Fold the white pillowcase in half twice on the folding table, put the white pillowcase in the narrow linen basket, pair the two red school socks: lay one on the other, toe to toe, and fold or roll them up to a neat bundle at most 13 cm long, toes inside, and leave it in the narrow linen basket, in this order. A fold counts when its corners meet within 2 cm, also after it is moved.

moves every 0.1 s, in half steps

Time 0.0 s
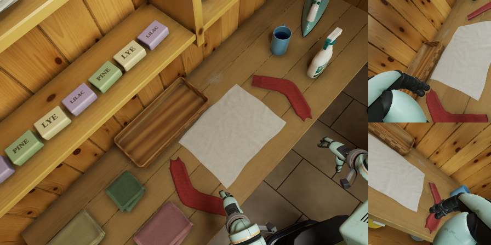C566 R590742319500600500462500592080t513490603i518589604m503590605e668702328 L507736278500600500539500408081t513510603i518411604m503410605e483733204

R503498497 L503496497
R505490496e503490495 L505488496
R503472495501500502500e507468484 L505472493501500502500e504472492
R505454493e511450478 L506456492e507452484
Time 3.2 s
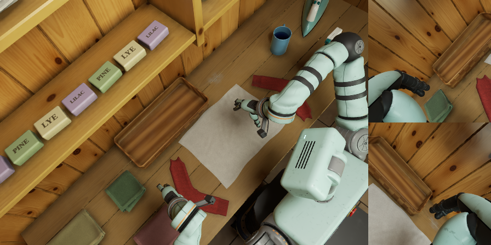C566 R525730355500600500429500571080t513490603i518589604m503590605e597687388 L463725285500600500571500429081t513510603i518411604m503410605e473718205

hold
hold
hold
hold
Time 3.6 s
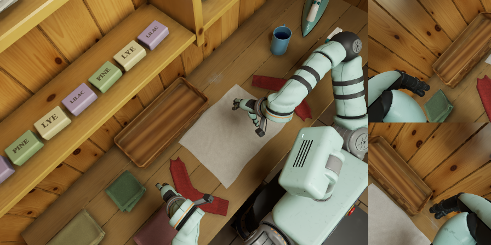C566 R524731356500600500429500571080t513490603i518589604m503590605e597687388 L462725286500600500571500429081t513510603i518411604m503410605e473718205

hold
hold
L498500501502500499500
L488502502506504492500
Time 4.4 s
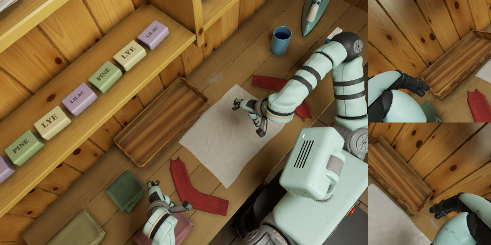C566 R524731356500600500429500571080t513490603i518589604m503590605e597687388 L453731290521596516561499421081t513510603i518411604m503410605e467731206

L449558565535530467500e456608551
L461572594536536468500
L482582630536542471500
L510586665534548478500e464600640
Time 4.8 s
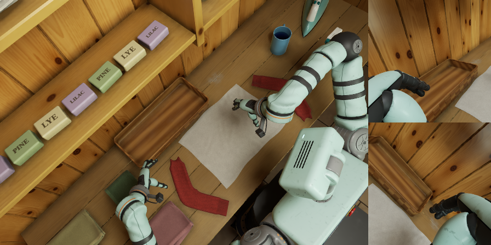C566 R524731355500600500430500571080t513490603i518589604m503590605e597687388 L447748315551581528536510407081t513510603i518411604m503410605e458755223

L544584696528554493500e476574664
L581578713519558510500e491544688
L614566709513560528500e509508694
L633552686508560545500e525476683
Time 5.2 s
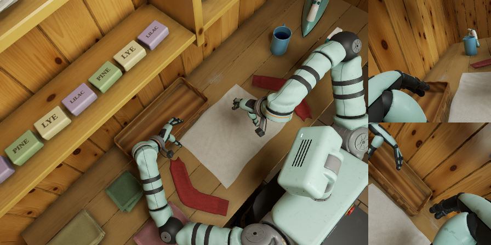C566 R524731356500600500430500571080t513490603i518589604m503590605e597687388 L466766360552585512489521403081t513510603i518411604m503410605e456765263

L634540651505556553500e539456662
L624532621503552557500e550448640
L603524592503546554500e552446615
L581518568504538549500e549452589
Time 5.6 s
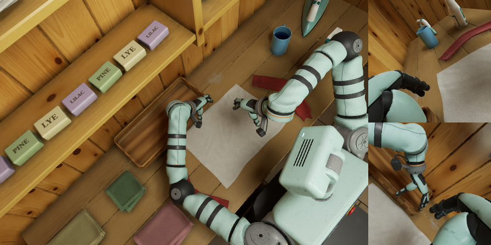C566 R524731356500600500430500571080t513490603i518589604m503590605e597687388 L490774385516599500446509416081t513510603i518411604m503410605e466754294

L557510544503528539500e542462561
L536504525503518526500e529474538
L518498509502508512500
hold
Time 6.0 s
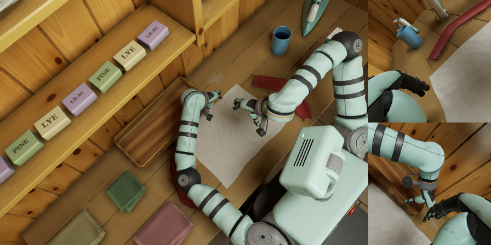C566 R524731356500600500429500571080t513490603i518589604m503590605e597687388 L496775390500600500436500423081t513510603i518411604m503410605e472747303

hold
hold
hold
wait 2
L502494496
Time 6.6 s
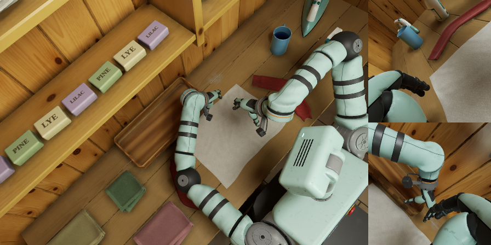C566 R524731356500600500430500571080t513490603i518589604m503590605e597687388 L496775390501600500436500423081t513510603i518411604m503410605e472747303

hold
hold
L500496497
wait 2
R502498496
R501504492494498499500
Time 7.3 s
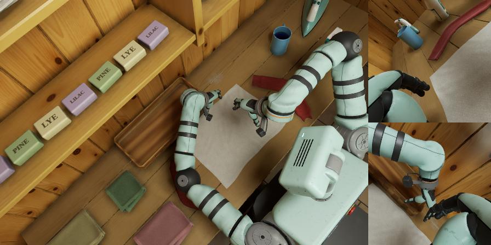C566 R524731356500600499429501571080t513490603i518589604m503590605e597687388 L496775390501600500436500423081t513510603i518411604m503410605e472747303

R500510482487496497500e497508505
R501516473481494495500e497508505
R502520462473492496500e495512509
R504524451465492495500e494516512
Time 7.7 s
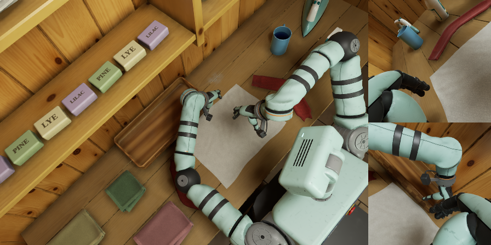C566 R524735348504598482426515566080t513490603i518589604m503590605e597689390 L496775390501600500436500423081t513510603i518411604m503410605e472747303

R505524439455492493500e493518513
R506520428445494493500e493522516
R507512417437498492500e492526519
R509502410427502490500e494530521
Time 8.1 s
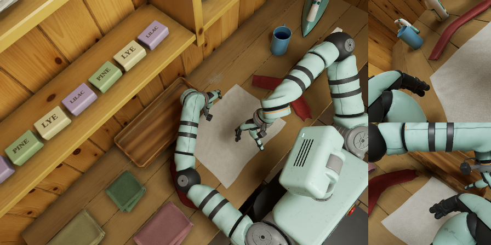C566 R526739330511581443426545550080t513490603i518589604m503590605e595693392 L496775390501600500436500423081t513510603i518411604m503410605e472747303

R505484408419508489500e496530521
R500464412410516488500e496534521
R491446422404526483500e496538524
R478428441399536477500e496540524
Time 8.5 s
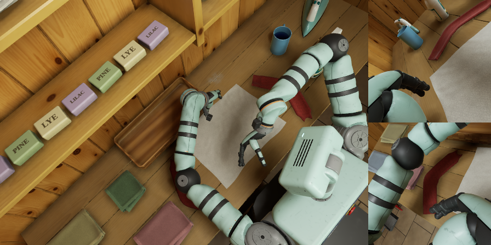C566 R524729311504525403438577517080t513490603i518589604m503590605e595699396 L496775390501600500436500423081t513510603i518411604m503410605e472747303

R462418466395544472500e498540523
R446420497394552465500e495546522
R434428530394560452500e497552525
R432446558392562441500e500556526
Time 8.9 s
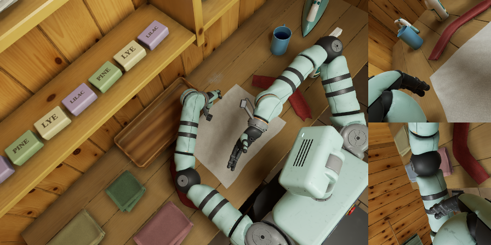C566 R510710314460455420463588469080t513490603i518589604m503590605e594707401 L496775390501600500436500423081t513510603i518411604m503410605e472747303

R435474579391560429500
R442506591390556419500
R453538595392554415500e508560522
R468568593398554413500e508562519
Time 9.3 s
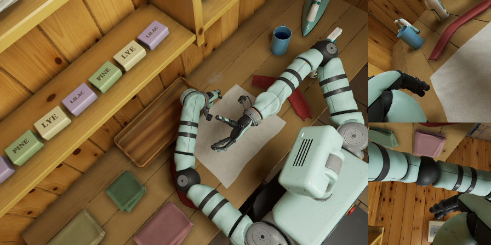C566 R497715337409460492484554417080t513490603i518589604m503590605e596718406 L496775390501600500436500423081t513510603i518411604m503410605e471747303

R486592581405550412500e510556515
R507608566414546413500e512552511
R526616548421544412500e514548511
R545616530428540414500e513542507
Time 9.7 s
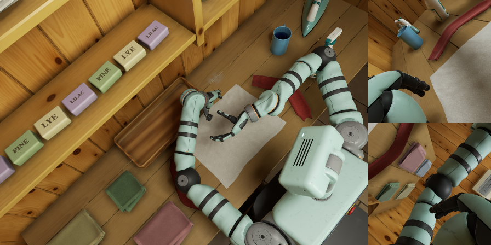C566 R500742352410533529471506404080t513490603i518589604m503590605e599730409 L496775390501600500436500423081t513510603i518411604m503410605e472747303

R560608513436536418500e515540506
R570596500444532422500e514538504
R576582492453528427500e513534503
R577566486460522432500e513532503
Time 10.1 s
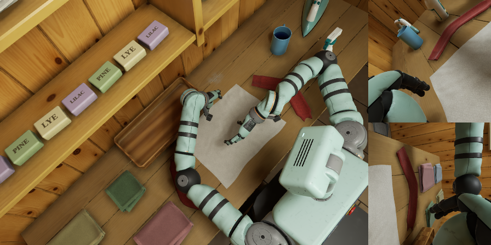C566 R517765352452585521448492415080t513490603i518589604m503590605e603739410 L496775390501600500436500423081t513510603i518411604m503410605e472747303

R573550482466518440500e508528501
R567536481473514447500e508524501
R560526482479510455500e508520501
R550516485484506464500e507516499
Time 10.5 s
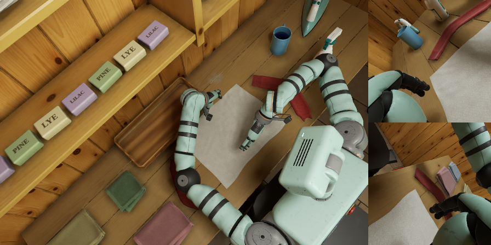C566 R533773349489599505438497422080t513490603i518589604m503590605e606744410 L496775390501600500436500423081t513510603i518411604m503410605e472747303

R537510488489504473500e506512501
R525506490492504484500e502510499
R513502494496502493500e502506499
R503498497499500496500e497502500
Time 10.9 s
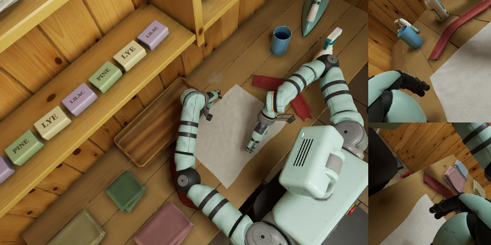C566 R538775347500600500436500423080t513490603i518589604m503590605e607746410 L496775390501600500436500423081t513510603i518411604m503410605e472747303

R500496497
hold
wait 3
R499496496
R501494494
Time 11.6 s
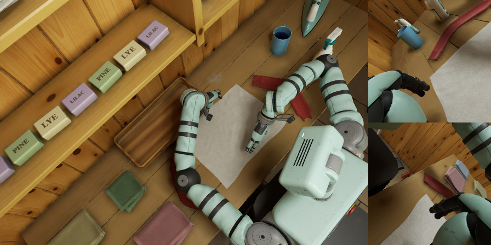C566 R538775347500600500436500423080t513490603i518589604m503590605e606746410 L496775390501600500436500423081t513510603i518411604m503410605e472747303

hold
hold
R500514497t500501500i500499500m500499500 L502514496501500502500t500499500i500501500m500501500
R500534497t500506501i500494501m500493500 L500534497t500494501i500506501m500507500
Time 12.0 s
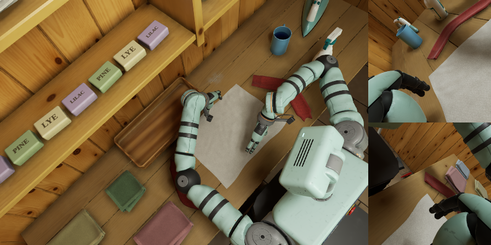C566 R538777347500600500436500423080t513490603i518588605m503589605e606746410 L496777390500600500436500423081t513510603i518412605m503411605e471748302

R499554498t500511501i500489501m500488500 L500552497t500489501i500511501m500512500
R499566498501500502500t500515501i500486501m500488500 L500564497t500485501i500514501m500512500
R500558497t500513500i500488500m500488500 L500558497t500487500i500512500m500512500
R502540496t500511500i500489500m500488500 L500540497t500489500i500511500m500512500
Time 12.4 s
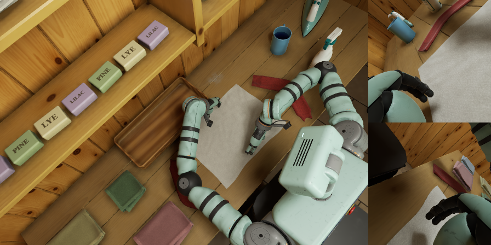C566 R537791347500600500436500423055t513506605i518572606m503574605e608756409 L496790390500600500436500423055t513494605i518427606m504426605e472756301

R502520496t500512500i500489500m500488500 L502520496t500488500i500511500m500512500
Rt500507500i500490500m500488500 Lt500493500i500510500m500512500
Rt500509499i500495499m500498499 Lt500491499i500505499m500502499
Rt500501500i500498500m500499500 Lt500499500i500502500m500501500
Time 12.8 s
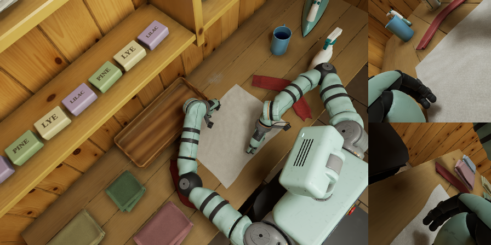C566 R538792347500600500436500423034t513516604i518562605m504564605e609758409 L496792390500600500436500423034t513484604i518438605m504436605e472758301

Rt500503500i500498500m500498500 Lt500497500i500502500m500502500
Rt501509499i500493499m500495500 Lt501491499i500507499m500505500
Rt502523494i500484496m500490498 Lt502477494i500516496m500510498
R500498497t500503500i500498500m500499500 L499498496t500497500i500502500m500501500
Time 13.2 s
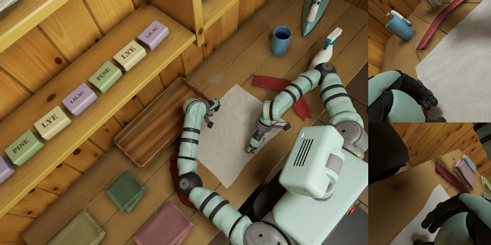C566 R538792347500600500436500423013t514529602i518552603m504557604e609758409 L496792390500600500436500423013t514471602i518448603m504443604e472758301

R497510497t499493501i500505501 L496508495t499507501i500495501
R493522498i500509502 L493522498i500491502
R492530499 L493532498
R493534498 L495534497
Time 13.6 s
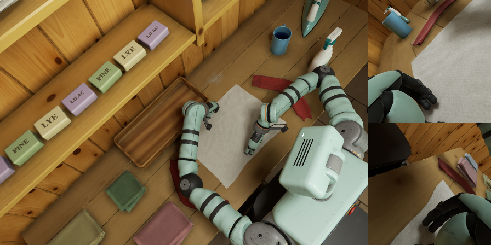C566 R536798347500600500436500423029t513518604i518560605m503561605e608761408 L494798389500600500436500423029t513482604i518440605m504440605e473761301

R497526497 L496524495
R500516497 L499514496
R500506497500500500500
R502506499 L500506497
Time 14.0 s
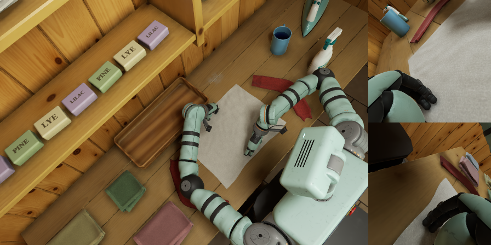C566 R536801347499600500436500423030t512517604i517559605m503560605e608764407 L494801389500600501436501423030t512482604i518440605m504440605e473763300

hold
Rt501501501
Rt501503501i500499501m500498501 Lt501498500i500502500m500502500
Rt501505500i500497500m500496500 Lt501496500i500504500m500504500
Rt501506500i500496500m500495500 Lm500504500
Rt501507500i500495500m500495500 Li500504500m500504500
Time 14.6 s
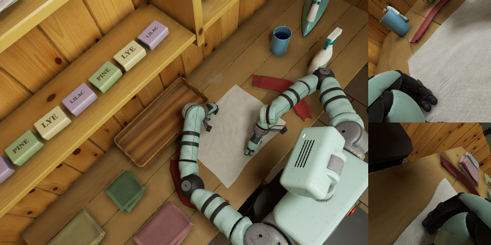C566 R536800347500600500436500423026t512519605i517558605m503556605e608764407 L494801389500600501436500423025t512481604i518442605m504443605e473763301

Rm500495500 Lt500496500i500504500m500504500
Rt501502499i500495500m500495500 Lt500496500i500504500m500504500
Rt501501499i500495500m500495500 Li500504500m500504500
R499508498i501495500m500495500 Lt500496500i500504500m500504500
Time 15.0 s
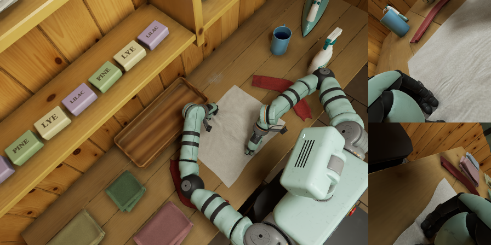C566 R536800346500600500436500423019t512520604i517553605m504551605e608764407 L494801389500600501436500423019t512479604i517446605m504448605e474763301

Ri501500500m500495500 Lt500495500i500504500m500504500
Rm500495500 Li500504500m500504500
Rm500495500 Lt500495500i500504500m500504500
Rm500495500 Lt500495500i500505500m500505500
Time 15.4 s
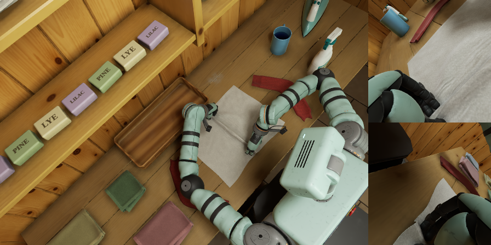C566 R536801346500600500436500423015t512520604i518551605m504545605e608764407 L494800389500600500436500423012t512476605i517451605m504452605e473763301

Rt501506499i500498499m500499499 Lt500494500i500505500m500505500
Rt502519495i499490497m500495497 Lt500494500i500505500m500505500
Rt504530488i499483493m500492495 L500506500t500493500i500505500m500505500
Rt504531486i499482492m501491495 Lt500492499i500505499m500505500
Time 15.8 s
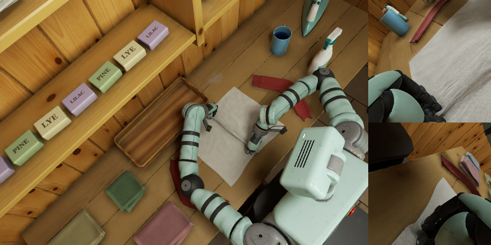C566 R536801346500600500436500423000t513531602i517544602m503542603e608764407 L494800389500600500436500423004t512473606i518456606m504458606e473762301

Rt504524488m501492496 Lt500497499i500506499m500505500
Ri499486493m501491496 Lt501490497m500502499
Ri499485493 Lt502477492i499512495m500505497
Rt503525488m499490496 Lt504466484i498519490m501508494
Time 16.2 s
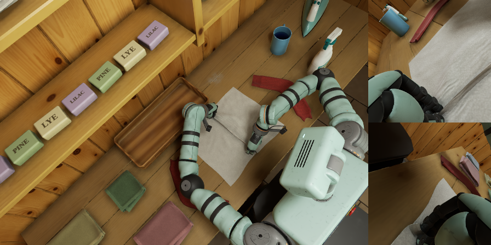C566 R536801346500600500436500423000t513532602i517544603m504542603e608764407 L494801389500600500436500423000t512469604i520459605m503460605e473762301

Ri498484492m499489495 Lt505464480i496522487m501510493
Rt504526487i499483492m501489495 Lt505466481i494521488m502512493
Rt505527486i500482491m502489495 Li496522487
hold
R502502499t504528486m501488495 L499502498
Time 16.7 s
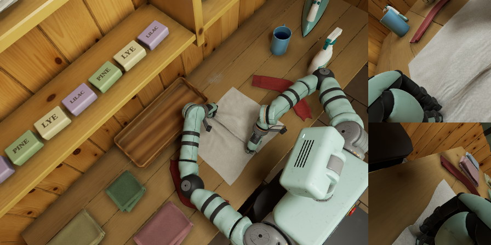C566 R536801346500600500436500423000t513531602i517543604m504540604e608764407 L494801389500600500436500423000t512467604i519459605m503460605e473763301

R499486496i499482490m500488494 L496488495
R496466493t504529485 L495466491
R493440485t504530485i499481491m501487493 L493438485
R491420479i499481490 L489418478
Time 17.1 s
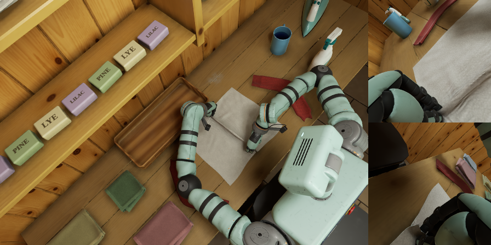C566 R535794345500600500436500423000t513531603i517543604m504540605e605759408 L493794388500600500436500423000t512466604i519458605m503460605e471759299

R487416472t504530484e457454504 L486414473
R482420468t504532483i498480489m501487492 L480418470
R474426465 L472424466
R468428461 L466428461
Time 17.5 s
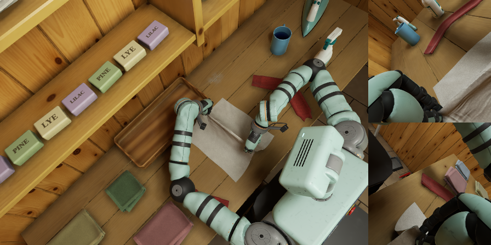C566 R530776339500600500436500423000t513531604i518542604m503539606e594747408 L488776382500600501436500423000t512466604i519458605m503460605e466750295

R465430457 L463430458
R465434454 L462432456
R465436454i498480489 L462432453
R465436454 L461434455
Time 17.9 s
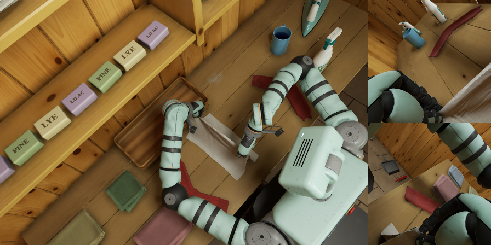C566 R522762330500600500436500423000t513531604i518542604m503539606e579735403 L480761373500600501436500423000t512466604i519458605m503460605e460742288

R460444448 L455444451
R453456445 L450454445
R446472441 L445470442
R445486439t505532483 L442484442
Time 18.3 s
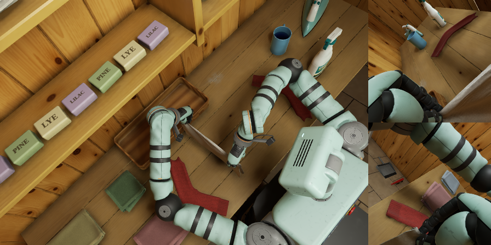C566 R511752318500600500436500423000t512531604i517542605m503539606e565726394 L469752361500600501436500423000t512466604i519458605m503460605e456737278

R455494451 L452490451
R469496466i498480489 L468494464
R486496483 L486498483498500501500
L497498497
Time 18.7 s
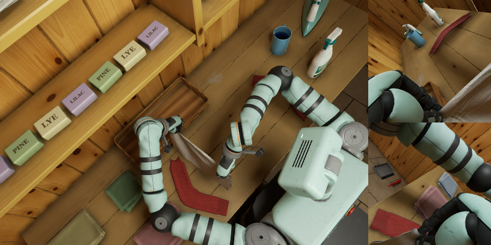C566 R503751310500600500436501423000t512531604i518541605m503539606e557724387 L461751353500600501436500423000t512466604i519458605m503460605e454737271

Rt505533482
Ri498480488
hold
hold
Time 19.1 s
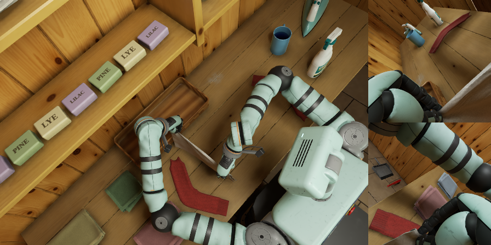C566 R503751310500600500436500423000t512531604i518541605m503540606e557724387 L461751353500600500436500423000t512466604i519458605m503460605e454737271

R504500499
hold
hold
hold
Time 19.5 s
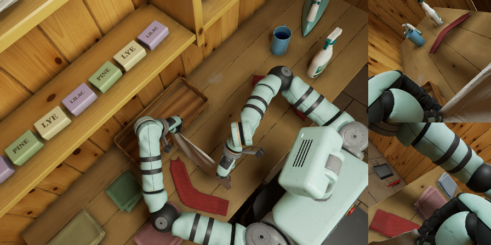C566 R503751310500600500436500423000t512531604i517541605m503540606e557724387 L461751353500600500436500423000t512466604i519458605m503460605e454737271

R514508511e509520514 L513506513
R527518524e521528526 L525516524
R540528540e537534539 L539526538
R549536548 L548536549
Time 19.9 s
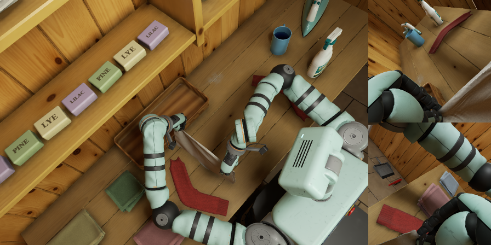C566 R508755314500600500436500423000t512531604i517541605m503540606e562729392 L465755357500600500436500423000t512466604i519458605m503460605e455739275

R553544549 L549544550
R549548548 L548548546
R547552545 L547550545
R547556542 L545552543
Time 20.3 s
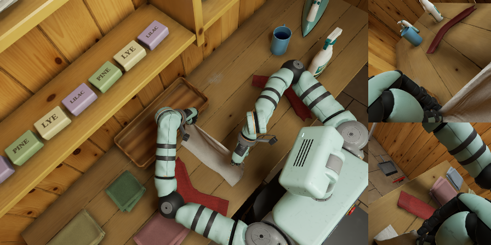C566 R518765325499600500436499423000t512531604i517541605m503540606e574737401 L476765368500600500436500423000t512466604i519458605m503460605e458745283

R547556542 L545554543
R547556542 L543554543
R547556542 L543552543
R547556542 L543554540
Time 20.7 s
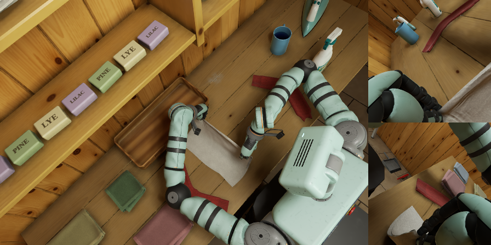C566 R528778334499600500436499423000t512531604i517541605m503540606e589747407 L485778378500600500436500423000t512466604i519458605m503460605e464752291

R547558542e577550512 L543554540
R546558540 L543554540
R543558540 L540554540
R543556537 L538550537
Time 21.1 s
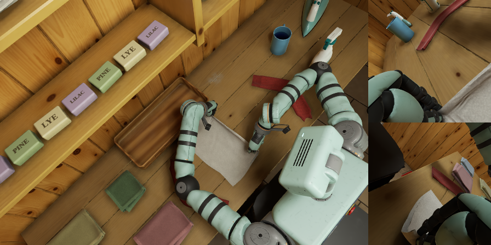C566 R537791344499600500436499423000t512531604i517541605m503540606e606756409 L494791387500600500436499423000t512466604i519458605m503460605e471758299

R535546531 L531540529
R528532521 L524528519
R515516509 L512514508
hold
